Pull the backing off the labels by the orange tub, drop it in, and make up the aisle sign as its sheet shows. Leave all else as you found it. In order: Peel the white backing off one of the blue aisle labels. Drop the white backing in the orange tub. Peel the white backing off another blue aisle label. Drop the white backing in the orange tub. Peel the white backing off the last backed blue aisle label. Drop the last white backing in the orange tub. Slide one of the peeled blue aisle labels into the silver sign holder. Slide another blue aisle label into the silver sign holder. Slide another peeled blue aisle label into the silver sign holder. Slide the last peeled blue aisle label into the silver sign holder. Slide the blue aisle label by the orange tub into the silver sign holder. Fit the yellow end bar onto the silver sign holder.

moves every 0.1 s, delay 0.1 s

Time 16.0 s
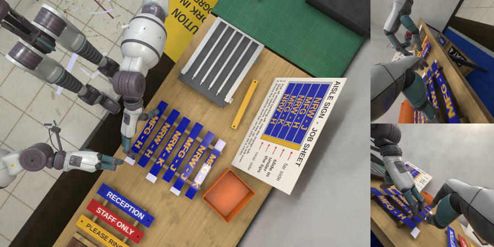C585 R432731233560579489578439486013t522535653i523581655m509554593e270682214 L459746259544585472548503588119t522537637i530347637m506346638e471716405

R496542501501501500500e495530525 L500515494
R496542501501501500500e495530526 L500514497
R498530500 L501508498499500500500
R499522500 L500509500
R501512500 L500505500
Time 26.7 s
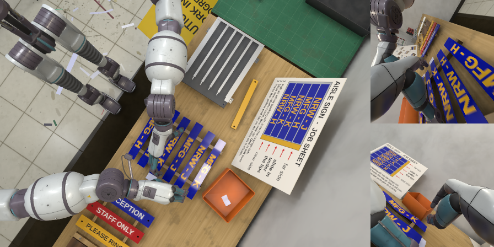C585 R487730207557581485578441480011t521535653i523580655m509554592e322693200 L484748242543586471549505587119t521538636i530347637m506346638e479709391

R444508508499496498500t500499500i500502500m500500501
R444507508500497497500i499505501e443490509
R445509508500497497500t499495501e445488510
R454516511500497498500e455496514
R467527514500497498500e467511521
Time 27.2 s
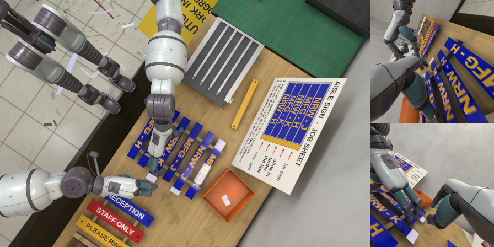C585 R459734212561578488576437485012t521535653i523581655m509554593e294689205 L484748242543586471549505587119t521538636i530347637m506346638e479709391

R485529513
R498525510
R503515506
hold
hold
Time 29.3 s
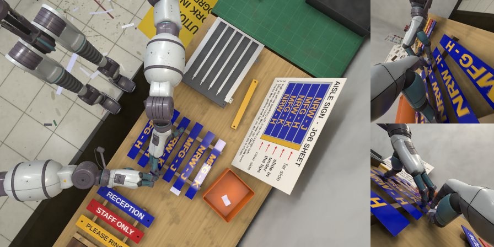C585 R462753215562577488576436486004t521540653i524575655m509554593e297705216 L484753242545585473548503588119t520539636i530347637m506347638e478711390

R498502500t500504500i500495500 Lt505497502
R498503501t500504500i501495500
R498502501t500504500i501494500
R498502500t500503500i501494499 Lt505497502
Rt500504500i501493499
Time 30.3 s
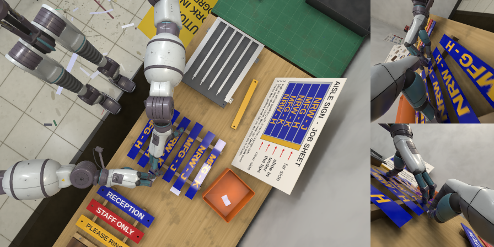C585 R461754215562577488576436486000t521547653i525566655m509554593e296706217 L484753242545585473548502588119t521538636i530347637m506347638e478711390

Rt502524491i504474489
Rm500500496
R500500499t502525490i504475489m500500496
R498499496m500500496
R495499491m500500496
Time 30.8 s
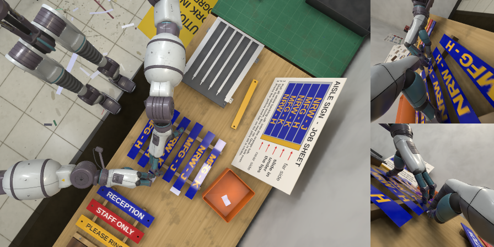C585 R461754215563577488576436487000t521548653i527564655m509554587e295706217 L484753242545585473548502588119t521537637i530347637m506347638e478710390

R492497486t503524491m500500496
R491497485m500500496
R492497487m500500497
R494497488m500501497
R497499493 Lt506498501
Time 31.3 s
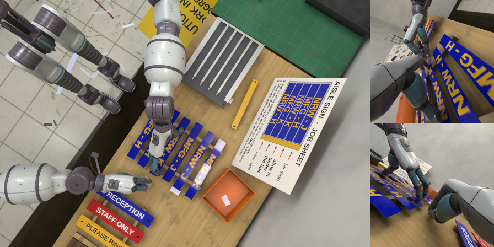C585 R457752209563577488576436486000t522549653i527565655m509554581e292702216 L484753242545585473548502588119t521537637i530347637m506347638e478710390

R499500497m500502498
hold
hold
R500493500e500491492 L500500501
R501484499 L500496501
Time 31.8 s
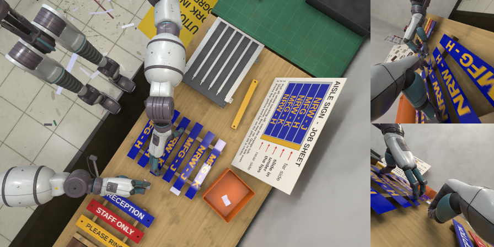C585 R456752207562577488576436486000t522549653i527565655m509556578e291701215 L484753242545585473548502588119t522537636i530347637m506347638e478710390

R510474496 L501492500t505499501
R522470495 L502489499t502500501
R536476494 L510485494t498501500
R546485494i503475489 L521484487500501500500t496502499
R552491493 L534489478t496502499
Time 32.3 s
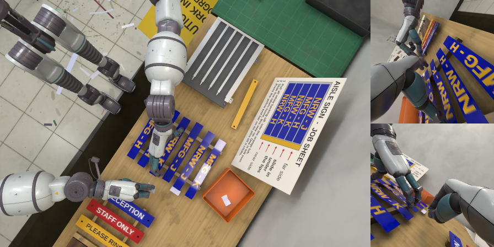C585 R467740206563577488576436486000t520549653i527564655m509556578e304694204 L487747241544585472548504588119t525536638i530347637m506347638e481707388

R552491493 L544496472500501500500
R551491494 L545500470500501500500
R551490494e550496490 L541500474500502500500
R551490495 L526506483
R552489496 L512511492
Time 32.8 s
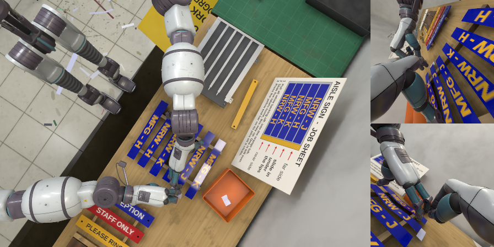C585 R493736202562577488576437486000t518549653i525564655m509556578e330693200 L508745228544585471550504586119t522538637i530347637m505349639e486700375

R553490498501500501500t507524491 L499512498m503496499
R552495496501502502500
R552500494501504503500 Lm500499500
R551508495502505504500e556495508
R551511494502506505500e557493510 L500501500
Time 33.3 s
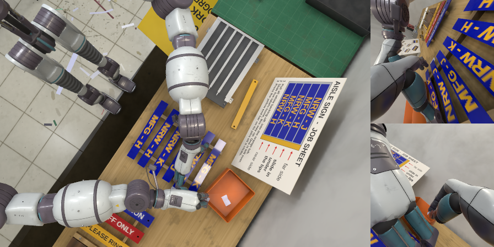C585 R520733199559579487578439483000t516549653i526561654m509556578e358691201 L509748227544585471551504586119t522538637i530347637m506346638e485700374

R548511494501507505500
R537511497501506505500
R524508499501504504500t508523492i504479491
R511502498t507514495i502489495m500499504
Rt506497499i499508500m500498509
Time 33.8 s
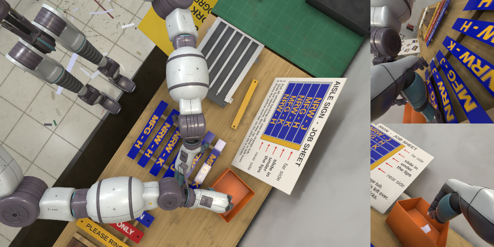C585 R539738197552584484580446475000t515549653i526561654m509556578e377688206 L509748227544585471551504586119t522538637i530347637m506346638e485700374

R499501500t506485501i497521502m500499508
Rt506482502i497522501m500499509
Rt502487501i498515500m500500507
Rt500495500i499505499m500500504
Ri500501500m500501502
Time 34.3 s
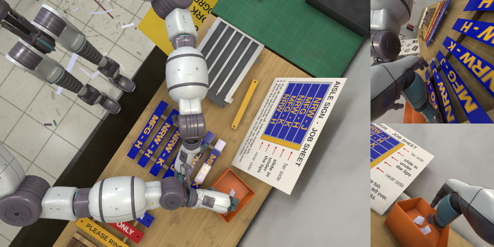C585 R539738197552584484580446475016t521532653i523584655m509554592e377688206 L509748227544585471551504586119t522538637i530347637m506346638e485700374

R499499500t500501500
R495494500t500501500
R489486501i500499500
R478476503
R466472505e466486480
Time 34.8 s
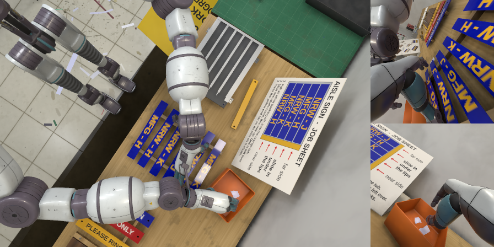C585 R536734198552584484580446475016t521533653i523584655m509555593e372686203 L509749227544585471551504586119t522538637i530347637m506346638e485700374

R455480505e456490481
R448493505t500501500i500498500e450497485
R445504504500498498500t500503499i500497499m500500499e445503489
R445507502499497497500t501507499i501493499m500500497
R445509500499496496500t500501500i500499500m500499500
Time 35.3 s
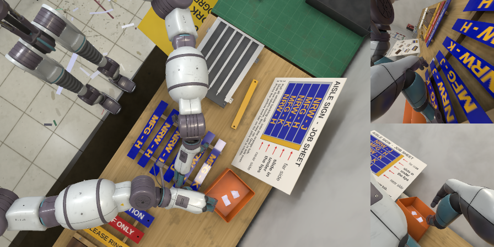C585 R512728200554583484579444476012t521535653i523581654m509555592e346685196 L509749227543585471551504586119t522538637i530347637m506346638e485700374

R445510498499495495500t500503500i500497500m500499500
R444512497499494494500t499497501i499503501m500500502
R446513498499494494500
R457521502499495495500
R471530507499497496500t500499500i500501500e468527523
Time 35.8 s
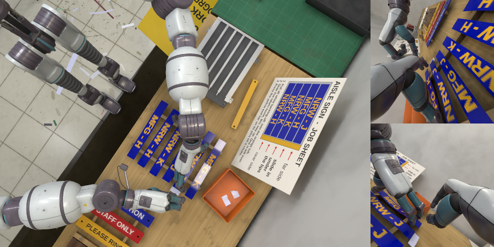C585 R485732199562577487576436484012t521535653i523581655m509554593e317691199 L509748227543585471551504586119t522538637i530347637m506346638e485700374

R487531509e485528521
R499524508500499499500e497522516
R503514505e502512509
Re501504504
hold
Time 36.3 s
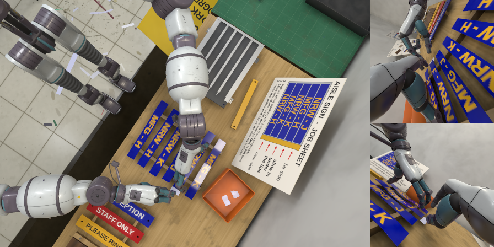C585 R481743202565575488574434487013t521535653i523581655m509554593e314699206 L509748227544585471551504586119t522538637i530347637m506346638e485700374

hold
hold
hold
R501500500 L501500500
hold
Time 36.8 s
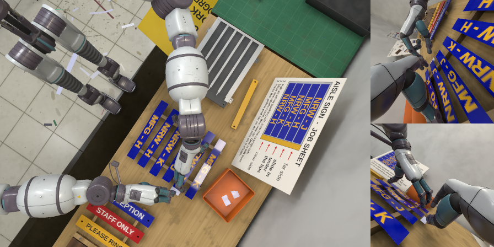C585 R480743202565575488574434486013t521535653i523581655m509554593e314699206 L509749227544585471551504586119t522538637i530347637m506346638e485700374

hold
hold
R501507499 L500505500
R502514499 L499509500
R504520499500501500500 L499512500
R506519499 L500510500
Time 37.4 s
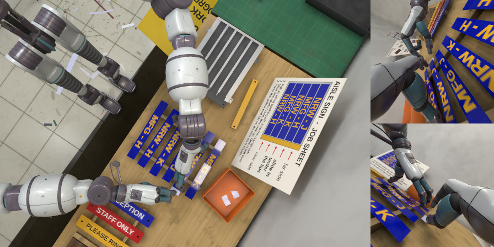C585 R481747202565575489574434486013t521535653i523581655m509554593e315703209 L509751227543585471551504586119t522538637i530347637m506346638e485701374

R509514498 L500508500
R512506498 L499507500
R513501497 L500505500t501499500
R512501498t500502500i500497500
R507501498t500505500i501494500 Lt503498501
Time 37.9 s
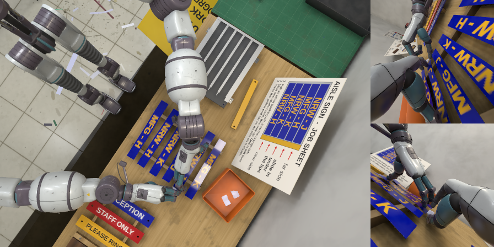C585 R486752201565575488574434486012t521535653i523581655m509554593e320707211 L509754227544585472550503586119t519539636i530347637m506347638e484702374

R502502500t500505500i501494500 L500503500
Rt500505500i501494500 Lt504498502
R499503501t500505500i501494500
R499502500t500505500i501494500 Lt505498502
R498502500t500505500i501494500 Lt505498502m500498499
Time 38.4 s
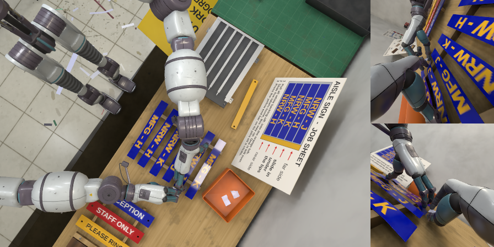C585 R487753201565575488574434486001t521542653i524572655m509554593e320708212 L509754227544585472550502586119t519538636i530347637m506347639e484702373

R498501500t500505500i501494500 Lt506497502m500500499
R497502500t500505500i501493499
R498502500t500506499i501493498 Lm500501501
R499502500t500507499 Lt506497502m500500501
Rt500505499i500498499
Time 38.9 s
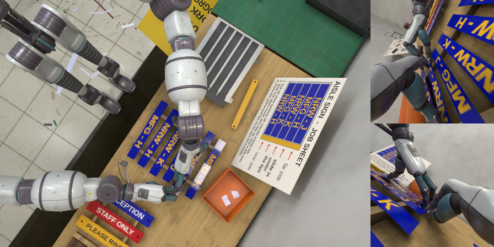C585 R485754201565575488574434486000t521547654i525566655m509554593e319708212 L509754227544585472551502586119t520538636i530347637m506347638e484701373

Rt501509497i501490497m500500498
Rt502518493i503480493m500499496
Rt504524490i505474489
Rt504526490i505475489m500500496 Lt506497502
Rm500500496
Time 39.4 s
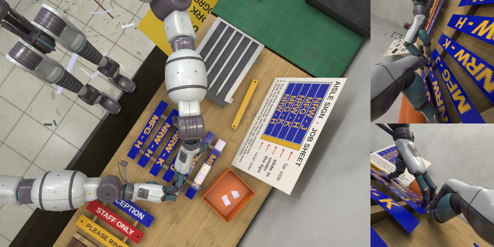C585 R485754201565575488574434486000t521548653i525565655m509554589e319708213 L509753227544585472551502586119t521538636i530347637m506346638e484701373

Rm500500496
R500500499m500500496 Lt506498502
R497499495m500500496
R494498491m500500496
R492497487m500500496 Lt506498502
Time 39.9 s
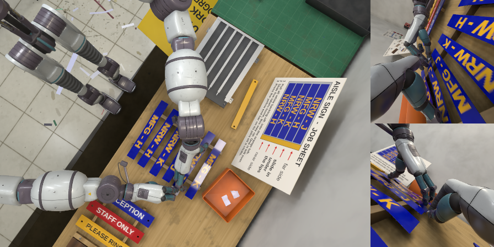C585 R485753200565575488574434486000t521548653i525565655m509554583e318708212 L509753227545585472551501586119t521537637i530347637m506346638e484701373

R491497485m500501497
R492497486
R494498488m500502499
R496499493
hold
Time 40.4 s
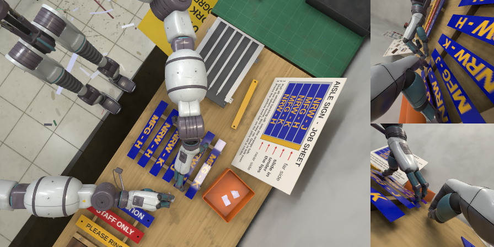C585 R481752194565575488574434486000t521548653i525565655m509555579e315705211 L509753227545585472551501586119t521538637i530347637m506346638e484701373

hold
hold
hold
R501501500
Lt506497501
hold
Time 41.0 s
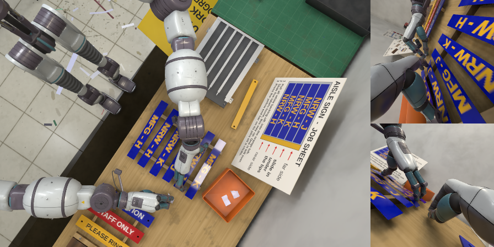C585 R480752194565575488574434486000t521548653i525565655m509556579e315705210 L509753227545585472551501586119t521538636i530347637m506346638e484701373

hold
hold
R500493499 L500500500t506498502
R501485499e499486488 L500497500
R509473499e506477480 L500493500
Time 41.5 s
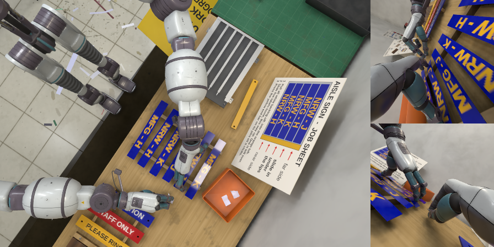C585 R480749194565575488574434486000t521548653i525565655m509556579e315703208 L509753227544585472551502586119t524536637i530347637m506346638e485701373

R519469499e516474477 L500489501t503499500
R533471501e530479481 L502479504t501500500
R543480503e540485486 L506470508t496502499
R548485504e546490490 L511463517t495502499
R549486504e547491492 L518463526
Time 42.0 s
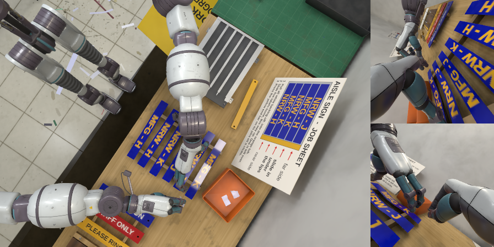C585 R498736194565575488574434486000t521549653i525566655m509556579e331694200 L511740230544585471551503586119t524537637i530347637m506346638e488697378

R549488504500500501500e549490495 L524471536
R550491504500501502500e551489497 L526481542500500501500
R551498503501504504500e555488500 L523491548498497503500
R550507504501505506500 L515499550497494505500
R550510504501506507500 L500500545495491507500
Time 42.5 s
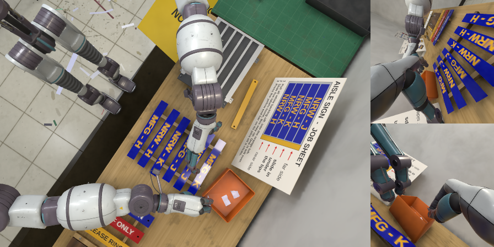C585 R523734196561578486576438482000t522549653i525566655m509556579e358689200 L521731252542586470547507588119t522537636i530347637m506346638e492693399

R547509503501506507500 L487496538493488509500
R536508502501505506500 L476498531492486510500
R523507501501504504500 L472498528492485510500
R510503501 L470498525492485510500
L471497525492486510500
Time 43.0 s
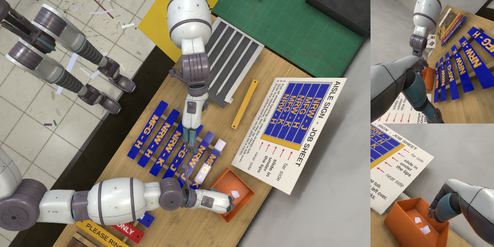C585 R539738197553583484580445475000t521549653i525566655m509556579e378685205 L510729268536588468522526594119t522537636i530347637m506346638e482700421

L471498526492486510500
R500501500 L472498526492486510500
L472498526492485510500
L472498525492485510500
L471498525492486510500
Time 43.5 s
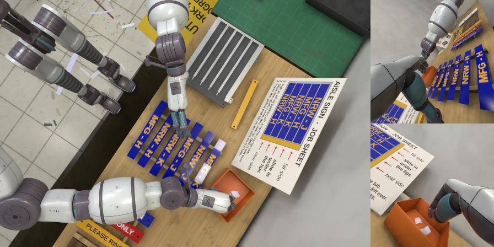C585 R540738197553583484580445475000t521549653i525566655m509556579e378685205 L496728282528588463492541591119t522537636i530347637m506346638e464711436

L471498525492486510500
L472498525492485509500
L473499525493486509500
L478499520494489507500
Rt503524491 L485499514496492505500
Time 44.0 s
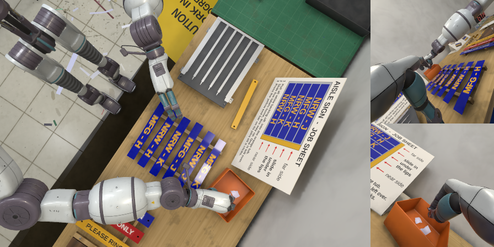C585 R539738197553583484580445475000t521549653i525566655m509556579e378685205 L482726293524587457466549580119t522537636i530347637m506346638e443721445

Rt502515494i503484494m500499503 L493500507498495503500
Rt501497498i500503498m500498509 L498501502
Rt500485500i498516500m500500509
R500501500t500483501i498519500m500499510
Ri498515500
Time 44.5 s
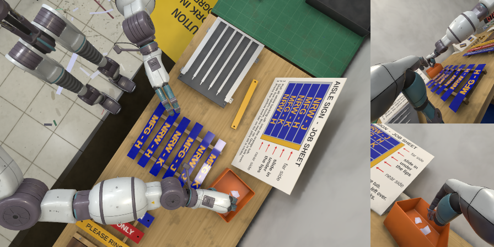C585 R539738197553583483580445475009t522537653i523579655m509555589e378685205 L480726296523587456460550577119t522537636i530347637m506346638e433725447

Rt500495500i499505500m499500503
Rm499500501
R499499500i500499500
R495493500
R488484499e488487488
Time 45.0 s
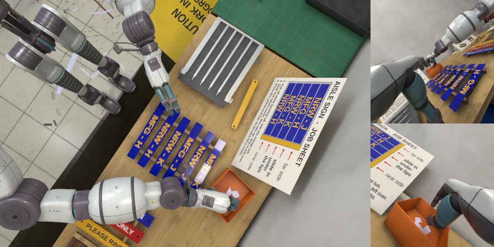C585 R539737197553583483580445475016t522532653i523584655m508554593e377685204 L480726296523587456460550577119t522537636i530347637m506346638e433725447

R475475499
R462472498
R451483500501500501500
R446495504503500501500t500498500i500503500
R448505514507500503500t500494500i499506500e454494487
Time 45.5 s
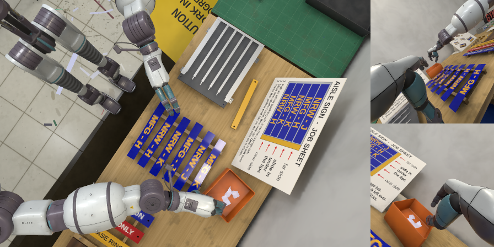C585 R519727197552584484580445474017t522532653i523584655m508554593e357679195 L479726296523587456460550577119t522537636i530347637m506346638e433725447

R453507525510500504500i499506500e461491489
R458508534513500505500e468492492
R460511538514500505500e472495495
R462511539515501506500e475495496
R462510539515501506500e476495497
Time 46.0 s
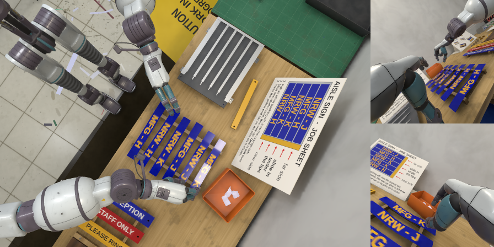C585 R496732214546589502583458463025t522527653i522590655m508554593e340676191 L480726296523587456460550577119t522537636i530347637m506346638e433725447

R462510539515500506500e476496498
R461512539515500506500e475497499
R461512539515500506500e476498500
R461512539515500506500e477498500
R461512539516501506500e477499501
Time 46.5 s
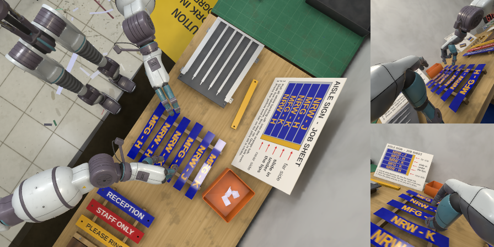C585 R476737234537590524585477454025t522527653i522590655m508554593e327676191 L480726296523587456460550577119t522537636i530347637m506346638e433725447

R461512539516501505500e477499501
R462510539515500505500
R463512537514500505500
R472508530511500504500
R480507520508500504500
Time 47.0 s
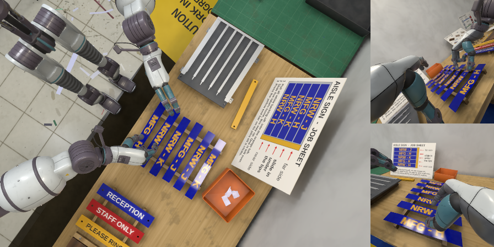C585 R457742253531584544586496449025t522527653i522590655m508554593e316676192 L479726296523587456460550577119t522537636i530347637m506346638e433725447

R491503511505500502500
hold
hold
hold
hold
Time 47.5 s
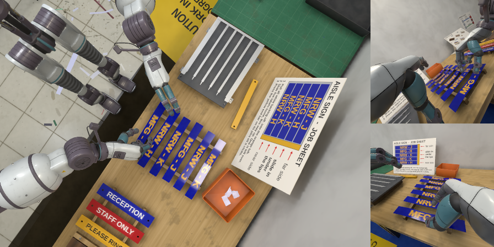C585 R454743256529583548586499448025t522527653i522590655m508554593e315676192 L480726296523587456460550577119t522537636i530347637m506346638e433725447

hold
R499500500 L499501500
hold
R499500500
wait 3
Lt520488507i501496498m500498500
Lt559453509i503490494m500492500
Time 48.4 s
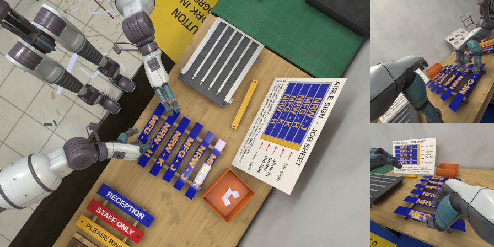C585 R454743256529583548586500448025t522527653i522590655m508554593e314676192 L479727296523587456460550577119t527535638i530346637m506346638e433725447

Lt577414492i506482487m500478496
Lt556387465i506485489m500473492
Lt502387450i504491492m500479491
Lt470420460i502494495
Lt472463482m500496497
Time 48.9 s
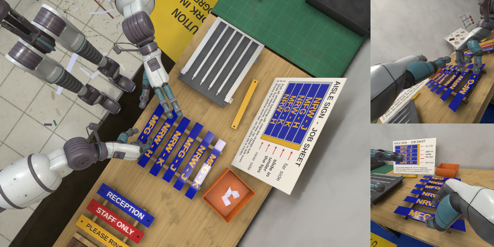C585 R454743256529583548586499448025t522527653i522590655m508554593e314676192 L479727296523587456460550577045t593385595i537325622m506314629e433725447

Lt486494501i496507508m500506506
Lt493516514i489544532m499549526
Lt484534518i488584536m500608511
Lt471548510i493594520m502614464
Lt460549495i500570501m504572443
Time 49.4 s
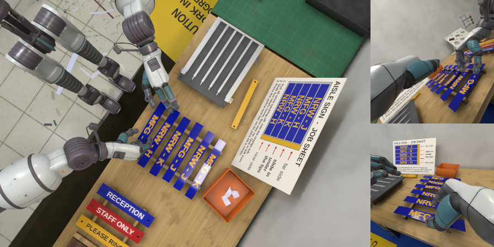C585 R454743256529583548586500448025t522527653i522590655m508554593e314676192 L479727296523587456460550577000t561408610i524405659m506423637e433725447

Lt470536490i502535495m502523460
Lt484519495i501512497
Lt494504497m500501493
L499501499t497502498i500504499
L497507496
